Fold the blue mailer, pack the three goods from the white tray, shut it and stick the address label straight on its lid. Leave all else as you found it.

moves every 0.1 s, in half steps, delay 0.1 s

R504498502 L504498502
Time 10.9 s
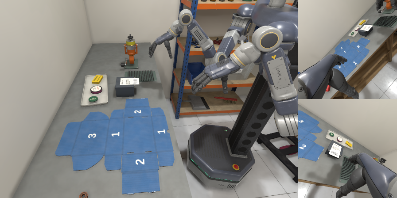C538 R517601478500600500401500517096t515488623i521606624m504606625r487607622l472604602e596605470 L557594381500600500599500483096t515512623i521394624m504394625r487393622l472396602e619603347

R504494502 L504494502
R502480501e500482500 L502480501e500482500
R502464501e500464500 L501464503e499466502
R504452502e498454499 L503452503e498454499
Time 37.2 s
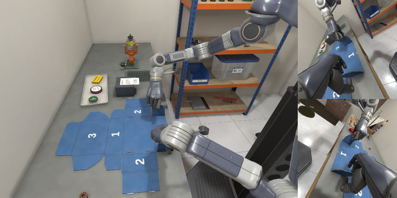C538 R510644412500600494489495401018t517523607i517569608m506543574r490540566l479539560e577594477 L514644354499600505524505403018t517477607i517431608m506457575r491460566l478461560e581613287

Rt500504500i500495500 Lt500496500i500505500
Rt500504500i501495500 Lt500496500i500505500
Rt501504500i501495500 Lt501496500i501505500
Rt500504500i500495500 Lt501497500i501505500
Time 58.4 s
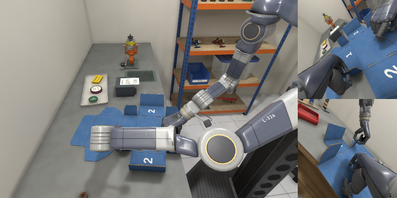C538 R519655371481598494407480470026t516519606i516577608m506544574r490540566l479539560e607623439 L468646356500600505500505400000t518465607i519449608m506456574r490460566l479461559e537584308

Lm500500497r500500497l501500497
Rt502493501 Lt501487493i502512492m500500497r500500497
L500498500500500500500m500500497r500500497l500500498
R500518500 Lm500500497r500500497l500500498
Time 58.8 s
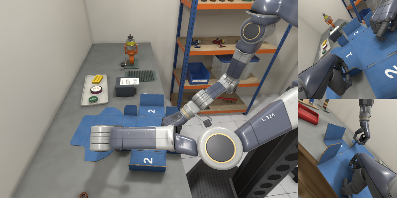C538 R519655371481598494407480470026t516519606i516577608m506544574r490540566l479539560e607623439 L468646357500600505500505400000t518465606i520451607m506456571r491460562l479461556e537584309

R500518500
Rt501492501 Li502511492m500500497r500500497l500499498
L503498497500500504500
L512492498501500509500
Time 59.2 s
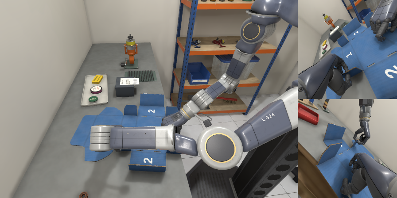C538 R519655371481598494407480470026t516519607i516577608m506544574r490540566l479539560e607623439 L468646357500600505499505400000t518465606i520451607m506455569r491460559l479460553e537584309

Rt501491500 L520486498501500513500t502487493m500500497r499499499l500499499e531528448
L529484499501500518500
L533486499501500518500
L535490500501500518500m500500498r500498499l500499499
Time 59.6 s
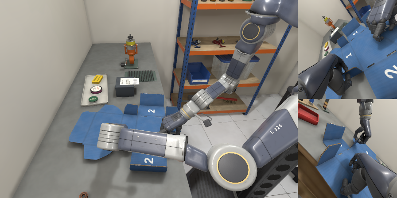C538 R519655371481598494407480470028t516517607i516577608m506544574r490540566l479539560e607624439 L471644356489599506499506400000t518464606i519450608m507455565r490459557l478459552e543590299

Rt501494499 L539494501500500520500
L540496502502500520500
Rt501497499 L542502503502502520500
L544506504501502518500
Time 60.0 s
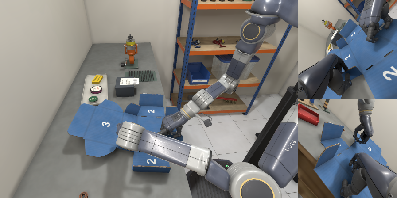C538 R520655371482598494407481470031t516514607i516577608m506544574r490540566l479539560e607624439 L477641356474596507498507400000t517464606i519450608m507455563r490458556l478458551e554598291

Rt501498499 L543508505501500513500
L540510504501500507500
Rt501498499 L537518505501502503500e534518493
Rt501498499 L535526504
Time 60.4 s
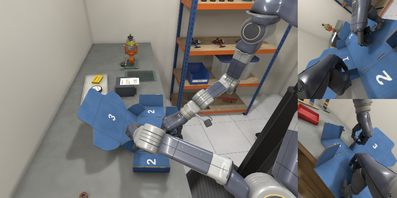C538 R520655371482598494407481470030t516515607i516577608m506544574r490540566l479539560e607624439 L484642356463592508498508400000t516464606i519451608m507454562r490458556l478458551e565605288

Rt501499499 L532534503
L527542503
Rt501498499 L518544503
Rt501498499 L508546501
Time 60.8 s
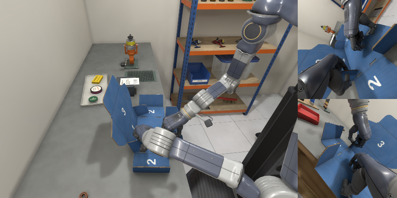C538 R520655371481598494407480470028t516517606i516577608m506544574r490540566l479539560e607623439 L491645356461592509497508400000t516465606i519451608m507454561r490458556l478458551e571609288

L500546500
L494548499
L488546497
hold
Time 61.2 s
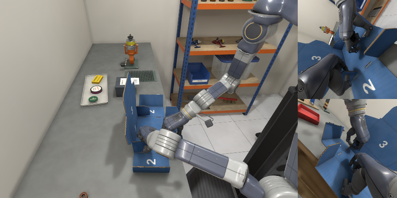C538 R521655371480598494407479470026t516519606i516577608m506544574r490540566l479539560e607623439 L493648357460591508497507400000t515466607i520452608m507454559r490458556l478458551e574611289

Rt501493500
Rt501492500 L490532498
Rt501491500
R496504498500502500500 L489534500492498492500
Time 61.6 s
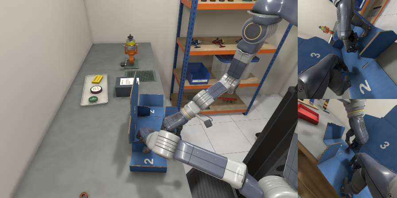C538 R520655371480598494407479470024t516521606i516577608m506544574r490540566l479539560e607623439 L493649357460591508497507400000t514466607i520452607m507455559r490458556l478458551e574611289

R501486498t500490500 L490538502482492492500
R514478493499504502500 L490538504482492492500
R533486488499508502500t500500499
R546498485500512500500t500503499 L496534500496500494500
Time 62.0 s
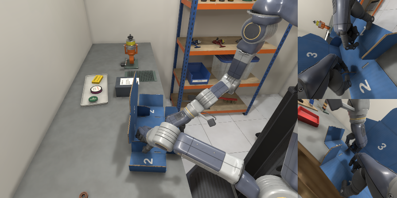C538 R523652370480598494406479473032t516513608i516577608m506544574r490540566l479539560e608624439 L492649357460592497502497400000t515466607i520452606m507455558r490458556l478458551e572610289

R550502484500512500500t500504499
R538502488500508500500
R516502494
R501502498499500497500
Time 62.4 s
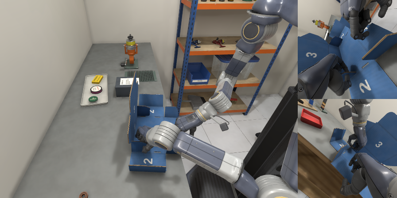C538 R533652367478598496405478479028t516517607i516577608m506544574r490540566l479539560e605623444 L492649357460592496502497400000t515466606i520452606m507455558r490458556l478458551e571609289

R496502500
hold
hold
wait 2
R493504501
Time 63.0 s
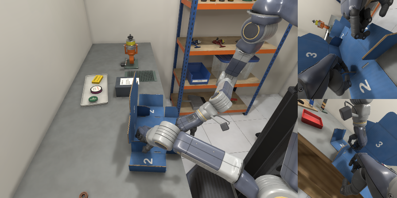C538 R533652367479598495404479479028t516517607i516577608m506544574r490540566l479539560e605623444 L492649357460592496502497400000t515466606i520452606m507455558r490458556l478458551e571609289

R491504501
R492504499
hold
hold
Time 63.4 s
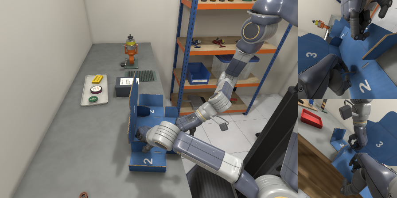C538 R532652367479598495404479479028t516517607i516577608m506544574r490540566l479539560e606623443 L492649357460592496502497400000t515466606i520452606m507455558r490458556l478458551e571609289

R495520502498502514500
R492536503495502528500
R485534504493500527500
R480524502494500519500
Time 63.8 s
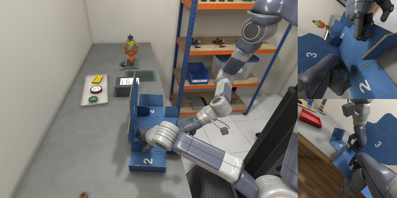C538 R531656367469595494407468481028t516517607i516577608m506544574r490540566l479539560e602621449 L492649357460592496502497400000t515466606i520452606m507455558r490458556l478458551e571609289

R473512502498500510500
R469502502
R478486501500500496500
R489472500501500492500
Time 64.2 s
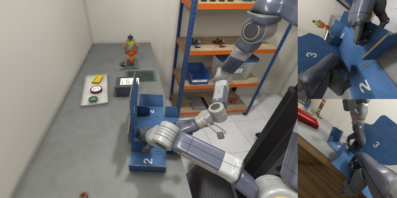C538 R526658368460591492411459481028t516517607i516577608m506544574r490540566l479539560e601620450 L492649357460592496502497400000t515466606i520452606m507455558r490458556l478458551e571609289

R491468501503500488500e517508475
R489470500504502486500e525512461
R485470500502504486500t499501499e534514445
R480470500502504486500e553516416
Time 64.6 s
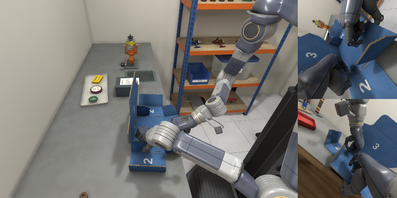C538 R525652368467594494408466481029t517516607i516577608m506544574r490540566l479539560e605622444 L492649357460592496502497400000t515466606i520452606m507455558r490458556l478458551e571609289

R477474503502506486500e578510373
R476480505503508488500e577494350
R467476506503512493500t500502498
R467480506501514494500
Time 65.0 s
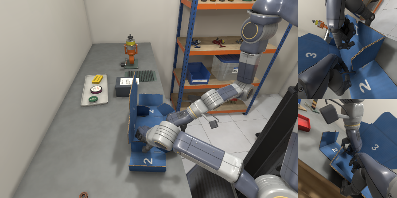C538 R521646368476597496404476486029t516516607i516577608m506544574r490540566l479539560e619624419 L492649357460592496502497400000t515466606i520452606m507455558r490458556l478458551e571609289

R465482507500518496500t500502498
R465488507501518498500
R465492507500518500500
R465494505500518500500
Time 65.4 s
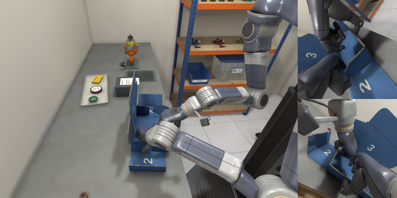C538 R514643370479598499402479498027t516518606i516577608m506544574r490540566l479539560e620619400 L492649357460592496502497400000t515466606i520452606m507455558r490458556l478458551e571609289

R475498502
R488500502
R495502502500500500500
hold
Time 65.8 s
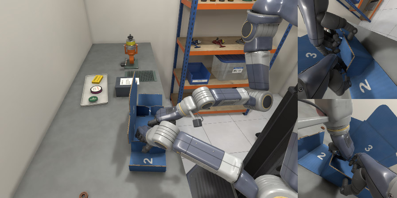C538 R510642371479598501402479506027t516518606i516577608m506544574r490540566l479539560e618616393 L492649357460592496502497400000t515466607i520452606m507455558r490458556l478458551e571609289

hold
L501534498499500506500
L501532498501500522500
L503532499500502530500e564532512
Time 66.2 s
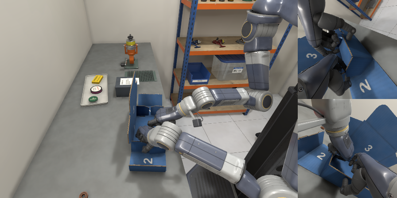C538 R510642371479598501402479506027t516518606i516577608m506544574r490540566l479539560e618616393 L492649357454589496502497400000t515466606i520451606m506455559r490458556l478458551e573610289

L503532499501502533500e567530516
Rt499500499 L503530499502500531500e572530524
L503530499501500533500
L503528499501502533500
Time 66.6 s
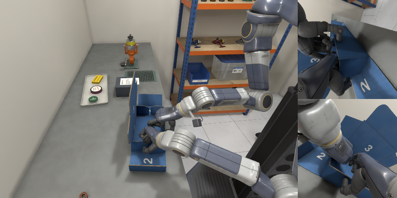C538 R510641371479598501402479506027t516518606i516577608m506544574r490540566l479539560e618616393 L491649357432573498503500400000t515466607i520452606m506454560r490458556l478458551e587617292

L501528498502502531500
L500526500500500520500
L498526499499500506500
hold
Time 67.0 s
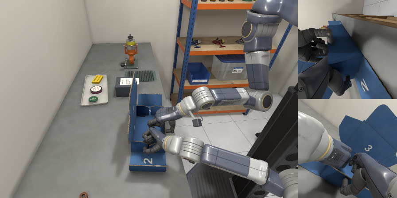C538 R510641371479598501402479506027t516518606i516577608m506544574r490540566l479539560e618616393 L491649357419559498503501400000t515466607i520452606m506454560r490458556l478458551e599620298

Rt499500500
hold
L498524499499502502500
L498524499499502506500
hold
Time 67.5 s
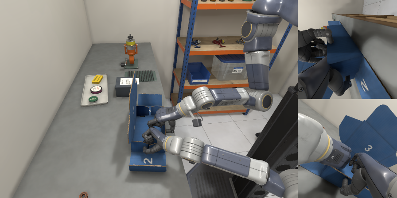C538 R510641371479598501402479506028t516517607i516577608m506544574r490540566l479539560e618616393 L491649357418558498503501400000t515466607i520452606m506454561r490458556l478458551e599620298

L498524499499500502500
hold
hold
R513478505501496503500i500498500
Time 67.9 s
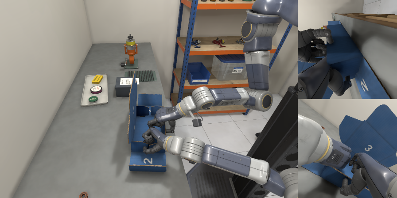C538 R510642371479598501402479506028t516517607i516577608m506544574r490540566l479539560e618616393 L491649357418557498503501400000t515466607i520452606m506454561r490458556l478458551e600620298

R527456514500490504500t500503499i500497499
R532464527501480509500t501506499i501494498m500500497r500500497l500500498e514532580 L497524501
R534480538502474512500t501500500i500499500m499500500r499500500l501500500 L498524504
R529486534500476511500t501499501i500501501m500500501r500500501e503528621
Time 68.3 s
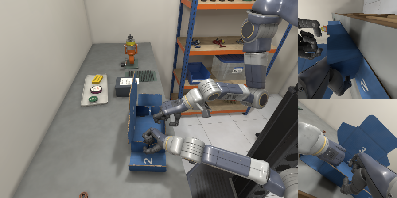C538 R516635375473596499404473495022t516521606i517572606m506544573r490540564l478539559e621620402 L491649357418557498503501400000t515466607i520452606m506454561r490458556l478458551e600621298

R517486522499482508500t500498501l500500501e514508565
R513490516499486506500e529496519 L498524504
R514494517500486504500e542490494
R517494522499486506500e551486476 L498524506
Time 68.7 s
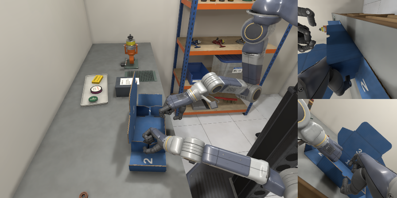C538 R520631380467594495407467482024t516519607i517574608m506544574r490540566l479539560e624623419 L491649357418557498503501400000t515466607i520452606m506454561r490458556l478458551e600621298

R523490534501480509500e565478469
R531488544503472514500 L499524508
R527488553504468515500
R519490558506466511500 L498524510
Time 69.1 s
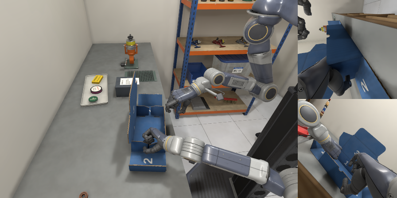C538 R526628387460591489416459465025t516519607i517574608m506544574r490540566l479539560e638618414 L491649357418557498504501400000t515466607i520452606m506454561r490458556l478458551e600621299

R503494558508466508500
R489500556511466505500
R476506555513466499500
R468510556514466497500
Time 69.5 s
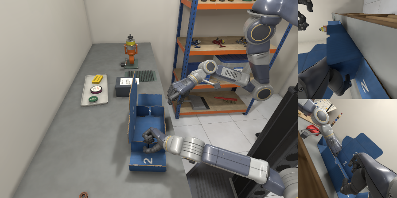C538 R526627400459590485430458442025t516519607i517574608m506544574r490540566l479539560e636619419 L491649357418557498503501400000t515466607i520452606m506454561r490458556l478458551e600621299

R465512557516466498500
R465512557517468496500
R466512555517468496500
R466512555517468496500
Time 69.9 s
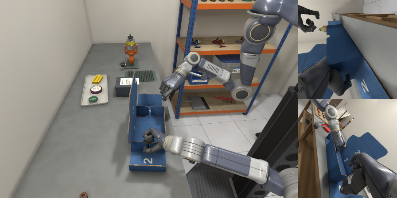C538 R519629412464592486447468421025t516519607i517574608m506544574r490540566l479539560e617624425 L491649357418557498503501400000t515466607i520452606m506454561r490458556l478458551e600621299

R466514555517468496500
R466512555517468496500
R466512555517468496500
R466512555517468496500
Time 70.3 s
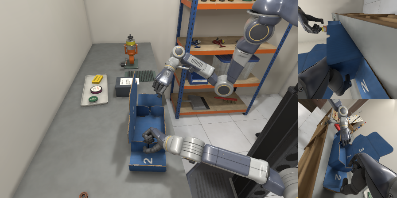C538 R512632424469595490469480407025t516519607i517574608m506544574r490540566l479539560e598623433 L491649357418557498503501400000t515466607i520452606m506454561r490458556l478458551e600621299

R466512555517468496500
R467512551517470496500
R480508533510480498500
R493502512
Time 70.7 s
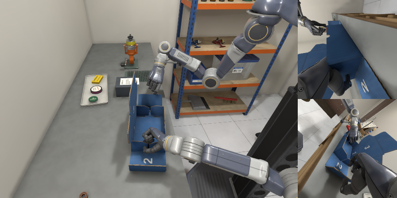C538 R506634436473596494491492401025t516519607i517574608m506544574r490540566l479539560e583618443 L491649357418557498503501400000t515466607i520452606m506454561r490458556l478458551e600621299

L499524508
R498502499
Rt500503500i500497500
R496516498502500501500t500505500i500495500
R495528496
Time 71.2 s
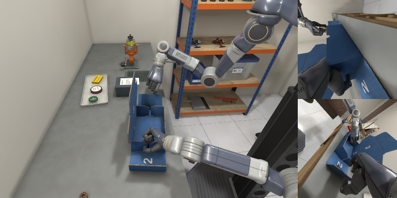C538 R506634436474596494493492401024t516520607i517573608m506544574r490540566l479539560e582617444 L491649357418557498503501400000t516466607i520452606m506454561r490458556l478458551e600621299

R493534495503500499500t501502500i501495500
R493534495504500500500t501502499i501495500
R493534495t501502499i501495500
R495534496503498499500t500503500i500495500
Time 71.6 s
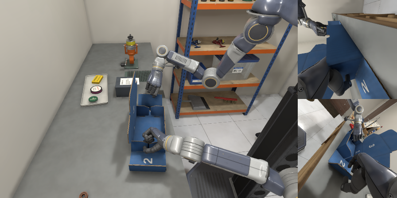C538 R505641435473596497493495400016t517524607i518567608m507544574r490540566l479539560e583618443 L491649358418557498503501400000t516466607i520452606m506454561r490458556l478458551e600621299

R496522498t500503500i500495500
Rt500504500i500495500
Rt500504500i500495500
Rt500504500i500495500
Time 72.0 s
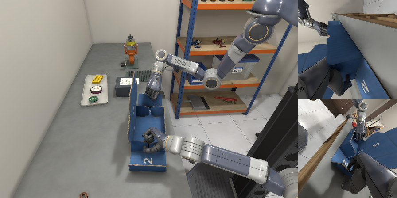C538 R504646435474596498494496400009t517528606i518560608m507544574r490540566l479539560e584618442 L491649358418557498503501400000t516466607i520452606m506454561r490458556l478458551e600621299

Rt500504500i500495500
Rt500504500i500495500
Rt501504500i501495500
R498500499t500504500
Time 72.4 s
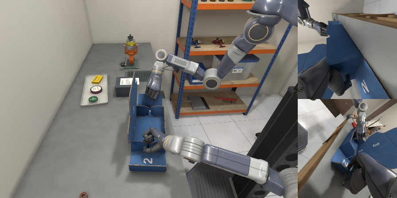C538 R504646435474596498494496400001t517533606i519555608m507544574r490540566l479539560e584618442 L491649358418557498503501400000t516466607i520452606m506454561r490458556l478458551e600621299

R498490490504502500500t500504500i500499500
R497478481507502499500t500503498i500496497m500500499r500500499l500500499
R497470472509502499500t501507495i502491494m500500497r500500497l501500497
R497468466512504498500t502510493i503488492
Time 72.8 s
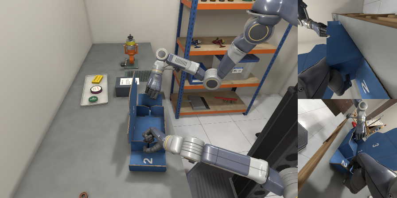C538 R504643433474597500493498400000t517536607i519553609m507544574r490540566l478539560e584618442 L491649358418557498503501400000t516466607i520452606m506454561r490458556l478458551e600621299

R498470460513504499500m500500497r500500497l501501497
R497472455513504499500t501513493i502489493m500500497r500500497l501500497
R499478452513504499500m500500497r500500497l500500498 L499526506500500500500
R498484449513502499500m500500497r500500497l500500498
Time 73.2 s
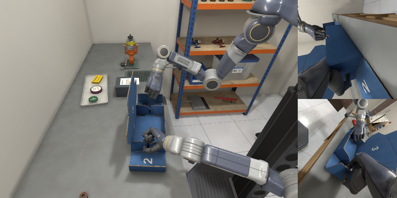C538 R504636424475596511490508401000t518536606i519550608m507544570r490540562l479539556e582618440 L491649358417556499502501400000t515466607i520452607m506454561r490458556l478458551e600620298

R496490448512502498500i502489492m500500497r500500497l500500498
R496494453510504498500
R497498471507502499500t503513493i503488490m500500497r499501498l500501498
R497502486
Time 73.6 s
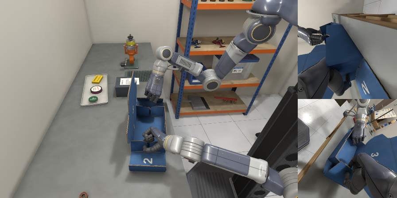C538 R504633415476595521487518403000t516536606i519551609m507544566r491540558l479539553e580617437 L491649358418557498503501400000t515466607i520452607m507453561r490458556l478458551e600621299

hold
R498504499m500501498r500501499l500501499
Rt503511496i503489492
R498506506496500500500t501504498i501496497m499500500
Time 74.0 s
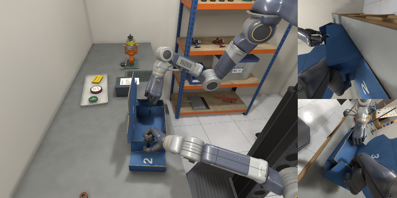C538 R503633413476594523487520403000t516535606i519551609m507545563r490541557l478541551e579617437 L491649358418557498503501400000t515466607i520452607m507454561r490458556l478458551e600621299

R498508514493500501500t500499500i500501500m500499501r500499501l500499501
R498508519491498501500t500498500i500502500
R498504521491498501500t500496500i500503500
R499486523482496501500t500496500i499504500
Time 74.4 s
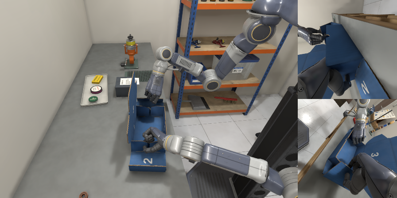C538 R503634416475595518488515402000t516534606i519553610m507544564r490540557l478540552e580617438 L491649358418557498503501400000t515466607i520452607m507454561r490458556l478458551e600621299

R500468526471492501500t500490500i498514499m500499505r500500503l501499502
R498466525464490502500t498483502i497520498m500500506r500499504l501498503
R496474524464488504500t498488501i498516498m500500506l501499505
R496482524465488505500t500496500m499500505r500501504
